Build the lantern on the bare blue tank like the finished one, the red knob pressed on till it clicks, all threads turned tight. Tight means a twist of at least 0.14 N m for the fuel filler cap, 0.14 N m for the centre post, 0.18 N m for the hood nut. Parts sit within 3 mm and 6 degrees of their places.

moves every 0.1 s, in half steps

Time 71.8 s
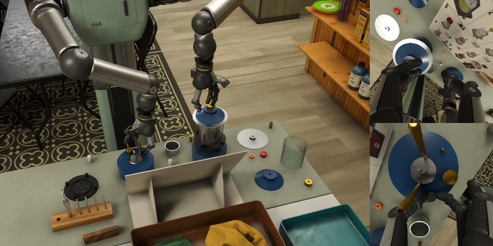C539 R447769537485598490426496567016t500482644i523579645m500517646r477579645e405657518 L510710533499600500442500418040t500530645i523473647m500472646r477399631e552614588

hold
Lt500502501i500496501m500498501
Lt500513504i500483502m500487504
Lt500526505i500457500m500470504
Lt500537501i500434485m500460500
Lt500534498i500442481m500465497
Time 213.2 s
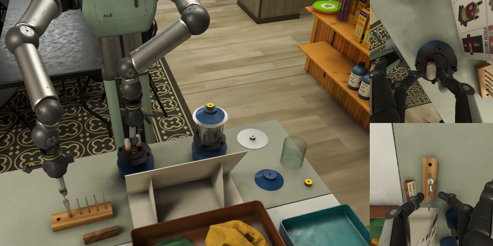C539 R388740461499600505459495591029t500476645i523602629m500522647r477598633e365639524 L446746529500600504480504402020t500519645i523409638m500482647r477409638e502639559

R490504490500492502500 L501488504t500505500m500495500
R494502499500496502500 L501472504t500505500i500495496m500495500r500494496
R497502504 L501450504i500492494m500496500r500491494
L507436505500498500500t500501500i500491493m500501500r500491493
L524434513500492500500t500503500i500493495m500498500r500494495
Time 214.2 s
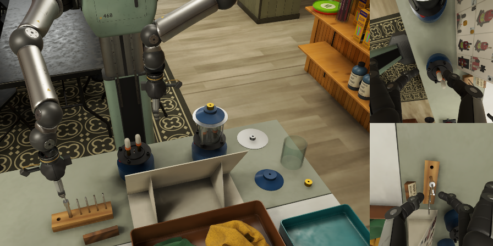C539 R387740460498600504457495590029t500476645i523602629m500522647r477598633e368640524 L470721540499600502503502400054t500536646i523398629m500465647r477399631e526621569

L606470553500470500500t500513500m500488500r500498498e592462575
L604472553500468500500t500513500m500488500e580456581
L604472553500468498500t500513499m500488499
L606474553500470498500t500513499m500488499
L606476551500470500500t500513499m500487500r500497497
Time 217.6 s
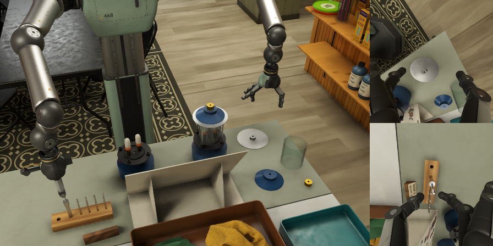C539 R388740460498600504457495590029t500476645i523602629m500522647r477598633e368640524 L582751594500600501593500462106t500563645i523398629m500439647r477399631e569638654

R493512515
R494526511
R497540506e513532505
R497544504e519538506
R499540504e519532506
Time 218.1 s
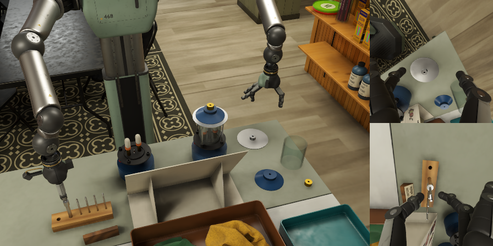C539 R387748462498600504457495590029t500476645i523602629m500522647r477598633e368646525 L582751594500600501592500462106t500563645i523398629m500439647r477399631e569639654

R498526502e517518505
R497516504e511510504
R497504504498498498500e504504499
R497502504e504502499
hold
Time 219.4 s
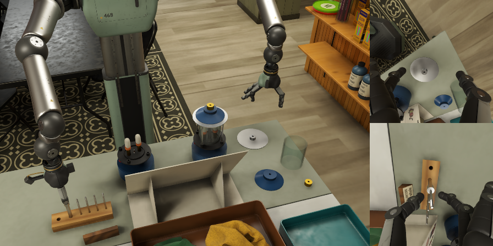C539 R387751462499600504456496590029t500476645i523602629m500522647r477598633e369649525 L582751594500600500593500462106t500563645i523398629m500439647r477399631e569638654

R497524504
R497534504
R497538504
R496530501
R497516504
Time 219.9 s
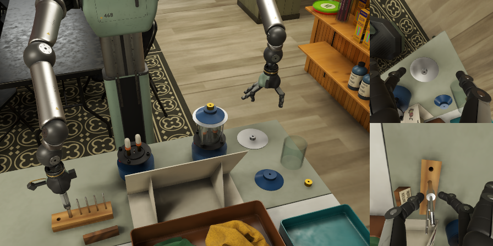C539 R387759462499600504456496590029t500476645i523602629m500522647r477598633e374655526 L582751594500600501593500462106t500563645i523398629m500439647r477399631e569638654

R497506504
hold
hold
Rt500502500m500498500
Rt500506500m500495500
Rt500509500m500491500
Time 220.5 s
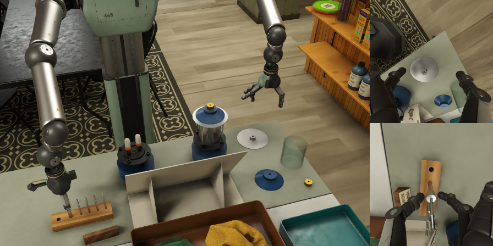C539 R387760462499600504456496590026t500477645i523602629m500521647r477598633e374656527 L582751594500600500593500462106t500563645i523398629m500439647r477399631e569638654

Rt500506500m500495500
Rt500506500m500495500
Rt500502499m500498499
Rt500504498i500499501m500492497r500503497
Rt500507497i500496504m500487495r500499500
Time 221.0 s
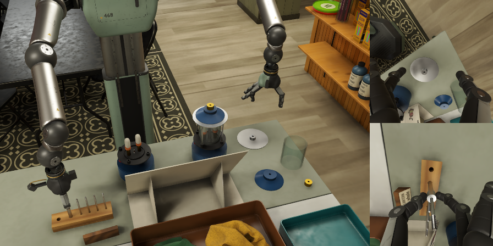C539 R387760462499600504456496590015t500483645i523602630m500515647r477598633e374656527 L582751594500600501593500462106t500563645i523398629m500439647r477399631e569638654

Rt500508497i500492506m500486495r500496503
Rt500509497i500493506r500495504
Ri500494505r500496503
Ri500493505
Rr500498501
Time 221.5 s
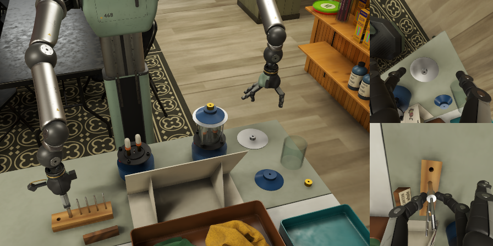C539 R387760462499600504456496590013t500483645i523592638m500514646r477590639e374656527 L582751594500600501592500462106t500563645i523398629m500439647r477399631e569638654

hold
Ri500495503r500498501
R495500503i500495503r500496502
Ri500495503r500495503
hold
Ri500497501r500495502
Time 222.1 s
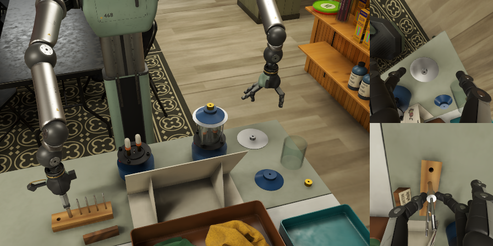C539 R387760462499600504456496590013t500483645i523585642m500514646r477585642e374656527 L582751594500600501593500462106t500563645i523398629m500439647r477399631e569638654

hold
Ri500498501
R497492504i500496502r500496502
R497478504
R497460504
R497442507500498500500
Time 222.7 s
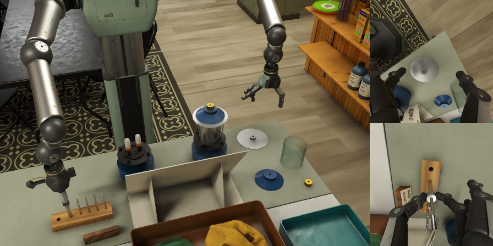C539 R387755462499600504456496590013t500483645i523579645m500514646r477578645e371651526 L582751594500600501593500462106t500563645i523398629m500439647r477399631e569638654

R500436520500488500500
R504434542500472500500
R512440563500456500500
R518444577500444500500
R525452584502438500500
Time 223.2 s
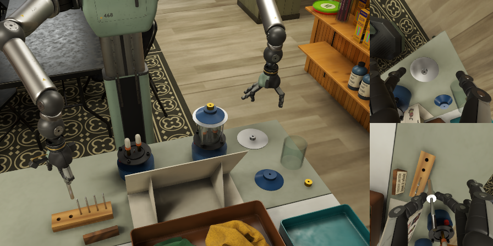C539 R390738474497600502431496572013t500483645i523579645m500514647r477578645e352634526 L582751594500600500593500462106t500563645i523398629m500439647r477399631e569638654

R530456585502436500500
R537460584502434498500
R539462581502434498500
R544462578502432500500e505452505
R547462574502432500500
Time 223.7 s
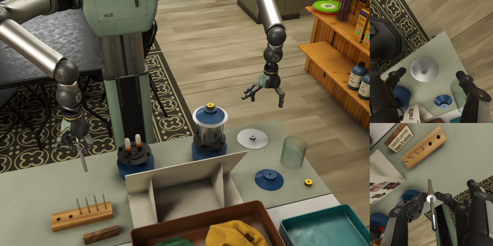C539 R399728493496600500403496525013t500483645i523579645m500514647r477578645e347622528 L582751594500600501593500462106t500563645i523398629m500439647r477399631e569638654

R552462569502432500500
R557464566500432500500
R559464562500432498500
R564466561502432498500
R568468558502434500500
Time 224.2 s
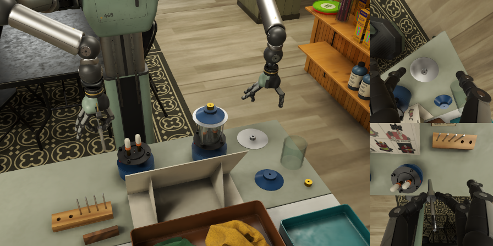C539 R417717513496600498410496456013t500483645i523579645m500514647r477578645e355613528 L582751594500600501593500462106t500563645i523398629m500439647r477399631e569638654

R573474553500434500500
R572482547500436500500e568470505
R567490542502442500500
R553496531500456498500
R535502519500470498500
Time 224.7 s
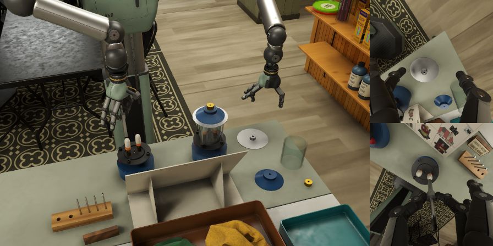C539 R436712524497600496446495416013t500483645i523579645m500514647r477578645e372607529 L582751594500600501592500462106t500563645i523398629m500439647r477399631e569638654

R520504512500482498500
R509504506500490498500
R503502505
R500502502
hold
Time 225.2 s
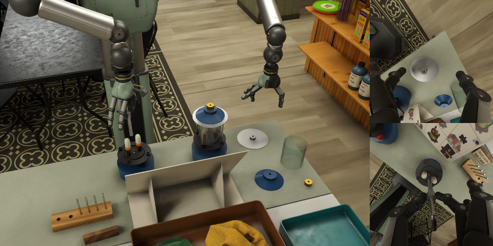C539 R439713525499600496455496411013t500483645i523579645m500514647r477578645e375608529 L582751594500600500592500462106t500563645i523398629m500439647r477399631e569638654

hold
hold
hold
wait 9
R499512504498500502500
R501526504497500504500
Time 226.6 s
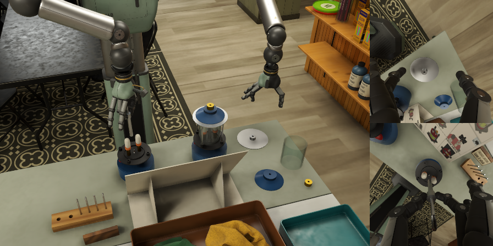C539 R439714525498600495454495411013t500483645i523579645m500514647r477578645e376608529 L582751594500600501593500462106t500563645i523398629m500439647r477399631e569638654

R501548504
R500564502
R495566503
R496552501
R495534503
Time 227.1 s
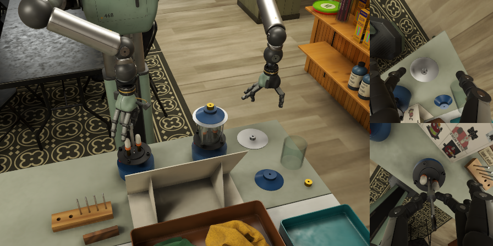C539 R440728525497600495454494411013t500483645i523579645m500514647r477578645e380617527 L582751594500600501592500462106t500563645i523398629m500439647r477399631e569638654

R497516504
R499506504
R498502502
hold
hold
hold
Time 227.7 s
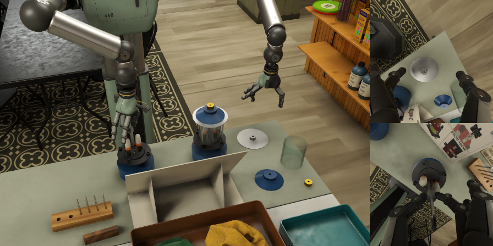C539 R440730525497600495454494411013t500483645i523579645m500514647r477578645e381619526 L582751594500600501593500462106t500563645i523398629m500439647r477399631e569638654

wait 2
R498502502
R498506502498500498500
R498508502
R496510501
R498510502
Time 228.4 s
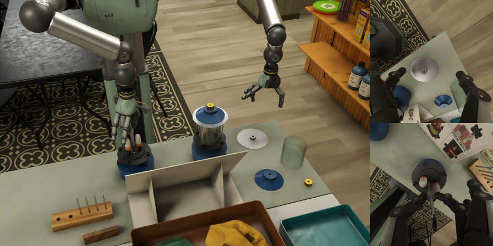C539 R440732525498600494454494411013t500483645i523579645m500514647r477578645e380620526 L582751594500600501593500462106t500563645i523398629m500439647r477399631e569638654

R498510502
R498510502
R498512502
R498512502
R495510503
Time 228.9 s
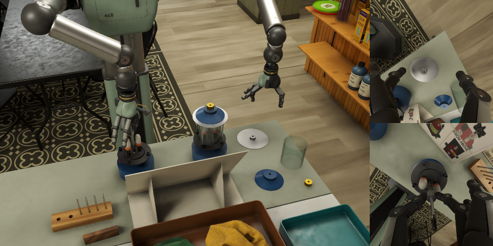C539 R440734525498600494454494411013t500483645i523579645m500514647r477578645e381622526 L582751594500600501593500462106t500563645i523398629m500439647r477399631e569638654

R498508502
R498508502
R495500503
hold
R498500502
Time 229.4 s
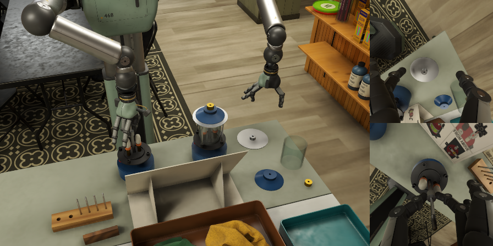C539 R440735525498600494454494411013t500483645i523579645m500514647r477578645e381622526 L582751594500600500593500462106t500563645i523398629m500439647r477399631e569638654

hold
hold
hold
R498500502500548500500t500510496m500484493
R498500502500598498500t500514495m500478490r500501499
R498500502500616498500t500514494m500478489
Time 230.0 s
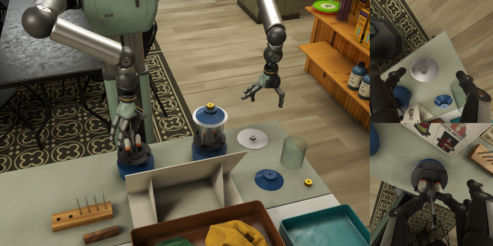C539 R440735525496600495426494433013t500484645i523579645m500514647r477578645e381625525 L582751594500600500593500462106t500563645i523398629m500439647r477399631e569638654

R498500500500616500500t500515494i500499500m500477489
R498500500500616500500r500499500
R498500502500618500500e498520500
R498500500500618500500e500500500
R498500500500620500500
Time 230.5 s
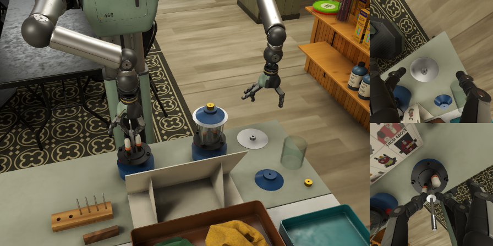C539 R440735525495600502406494535012t500484645i523578645m500514646r477577645e379631525 L582751594500600500593500462106t500563645i523398629m500439647r477399631e569638654

R498500500500618500500e492506500
R498500500500618500500e492498498 Le500502498
R498500502500618500500
R498500500500618500500
R496500501500618500500e480506498
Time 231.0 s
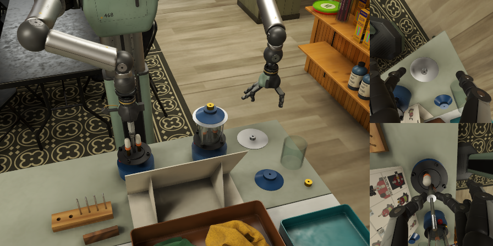C539 R440735525499600506489494599012t500484645i523578645m500514646r477577645e374636524 L582751594500600501593500462106t500563645i523398629m500439647r477399631e569638654

R496500501500618500500e482498499
R498500502500618500500
R496500501500618500500
R496500501500618498500e480522500
R498500502500618498500
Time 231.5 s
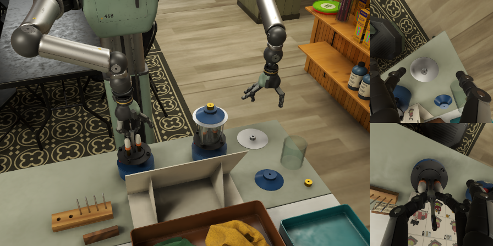C539 R440735525504600504576494565012t500484645i523578645m500514646r477577645e368640524 L582751594500600500593500462106t500563645i523398629m500439647r477399631e569638654

R498500502500620500500
R498500502500618500500e494512501
R498500502500614500500e502486498
R497500504500610498500t500512495m500482492
R498500502500570498500t500505498m500493497e508496500
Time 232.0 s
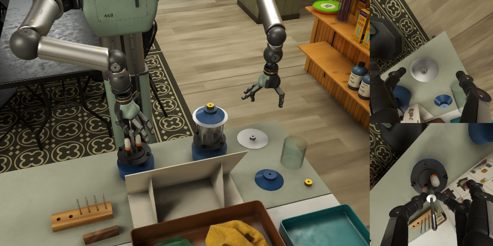C539 R440736525506600497589494454012t500484645i523578645m500514646r477577645e367643524 L582751594500600500592500462106t500563645i523398629m500439647r477399631e569639654

R498500502500522500500t500499500m500501500e506482499
R498500502500460500500e509466498
R498502502500410500500t500499500e507462497 Le498506502
R498500500502386500500m500501500
R498500500502380498500t500498500i500503499m500502500r500503499
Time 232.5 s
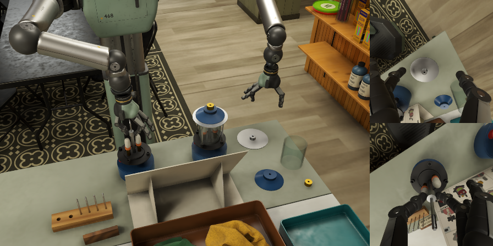C539 R440735525506600501600494495017t500482645i523578645m500516647r477577645e368636524 L582751594500600501592500462106t500563645i523398629m500439647r477399631e569639654

R498502500500380498500t500497500m500504500e516472501
R498502502500382498500m500503500
R498500500500382498500i500508496r500509495
R498502502500384498500i500513492r500515491
R498502502500384498500i500514492r500516490
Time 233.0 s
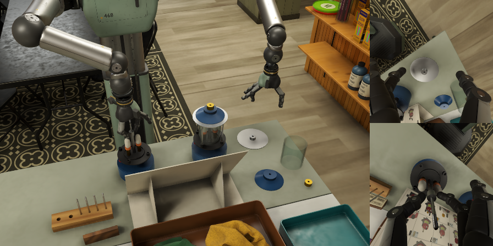C539 R440735525503600507550492586023t500479645i523586641m500519647r477585641e373630524 L582751594500600501593500462106t500563645i523398629m500439647r477399631e569639654

R498502502501382496500i500513491r500514491
R498500502501382496500i500511492r500510493
R497500504501380496500e539460510
R498502502501382496500i500505496r500504497
R498502502499380496500
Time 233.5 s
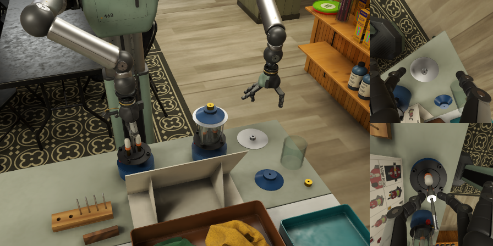C539 R440735525497600508445492583023t500479645i523601630m500519647r477601630e381622526 L582751594500600501593500462106t500563645i523398629m500439647r477399631e569639654

R497500504499380494500
R497500504501382494500e513486505
R496500501499382494500
R496502501499382494500
R496502501499382494500
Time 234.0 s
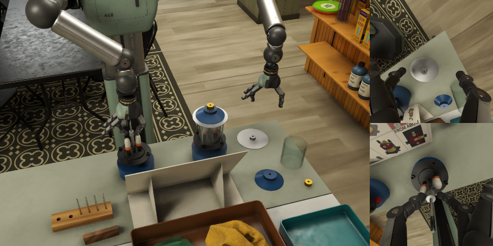C539 R440735525496600503400496498023t500479645i523602630m500519647r477602630e386616528 L582751594500600500593500462106t500563645i523398629m500439647r477399631e569638654

R497502504499382494500t500502500m500498500
R497500504499380494500t500505500m500495500
R496500501499386494500t500506500m500494500
R496500499499422494500t500506500m500494500
R496502501500468498500t500502499m500497499e492500498
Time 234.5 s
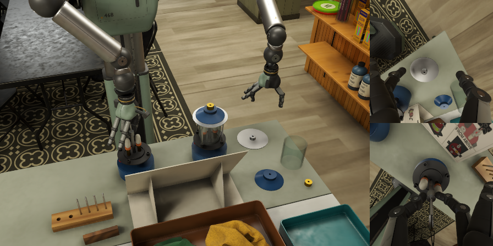C539 R440735525500600500456500410016t500482646i523602630m500516647r477602630e389609530 L582751594500600500593500462106t500563645i523398629m500439647r477399631e569638654

Rt500507497i500499501m500489495r500499501
R496502501500506500500t500513494i500496504m500481491r500495504e485514493
R498500502500542500500t500515493i500492506m500478489r500492506e469536484
R498500502500588500500t500516493i500492506r500493506
R496500501500612498500t500515494i500494505r500494505
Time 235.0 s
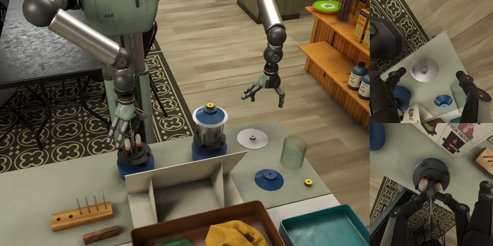C539 R440735525500600500440500420013t500483645i523596634m500514646r477596634e383617527 L582751594500600501593500462106t500563645i523398629m500439647r477399631e569639654

R498500502498618500500i500493504r500493505
R498500502500618500500i500493504
R498500502500620500500i500494504m500479491
R498500502500620500500i500493504r500496502
R498500502500618500500i500493504r500495503e489522496
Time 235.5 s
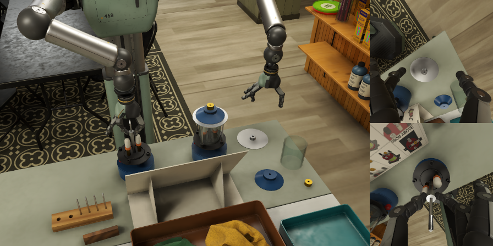C539 R440735525500600500401500517012t500483645i523588640m500514646r477588640e377626525 L582751594500600500593500462106t500563645i523398629m500439647r477399631e569639654

R498500502500620500500
R498500502500620500500i500496502m500479490r500495503e496516499
R498500502500620500500i500496501r500497501 Le501498496
R498498502500618500500
R498500502500618500500
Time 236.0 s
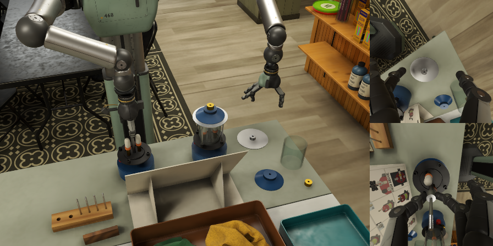C539 R440735525500600500482500598012t500483645i523578645m500514646r477582644e374632524 L582750594500600500593500462106t500563645i523398629m500439647r477399631e569638654

R498500502500618500500i500499501r500497501e494520499
R498500502498620500500
R498500502498620500500e500504500
R498500502500620500500e502498500
R498500502500620498500e500498498
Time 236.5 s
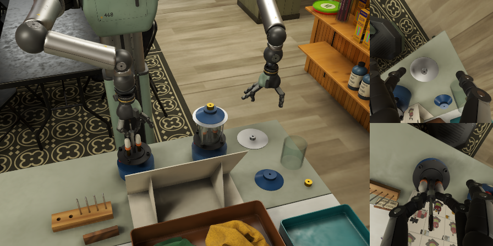C539 R440736525500600500580500560012t500484645i523578645m500514646r477579644e373636524 L582751594500600500593500462106t500563645i523398629m500439647r477399631e569638654

R498498502500618498500e500498498
R498500502500618500500e506492499
R498500502500618500500e504498499
R498500502500616500500t500513495m500482492r500499501e504490499
R498500502500580498500t500505498m500492497
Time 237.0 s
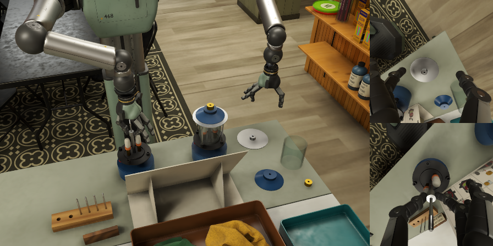C539 R440736525500600500594500466012t500484645i523577645m500514646r477579644e373636524 L582751594500600501592500462106t500563645i523398629m500439647r477399631e569639654

R498500502500532500500t500499500m500500501r500501500e504490499
Rm500501500r500500499
R498500502500500500500t500499500
Rm500501499
Rt500498499m500502499r500501500
Rt500497499m500503499
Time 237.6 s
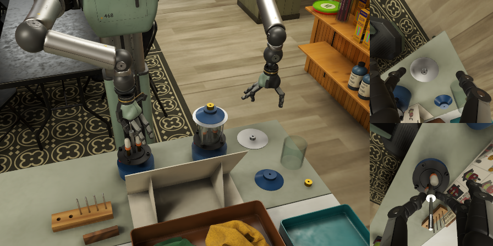C539 R440735525500600500583500444018t500481645i523577645m500516646r477579644e373635524 L582751594500600501593500462106t500563645i523398629m500439647r477399631e569639654

R498502502500496500500m500502500
R498502502500460500500t500499500i500506497m500502500r500505498
R498502502500414500500i500514492r500513492e508474500
R498500502500388500500i500519488r500514492
R498500502500382500500i500518488r500513491
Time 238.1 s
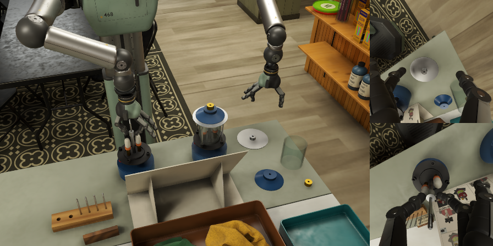C539 R440735525500600500600500504022t500479645i523591638m500519646r477591638e375632524 L582751594500600500593500462106t500563645i523398629m500439647r477399631e569638654

R497502504500380500500i500513491r500511492e514466503
R500502502500380500500r500509493
R498502502500380500500i500504497
R498502502500382500500r500504497e517462507
R498500502500382498500i500501499
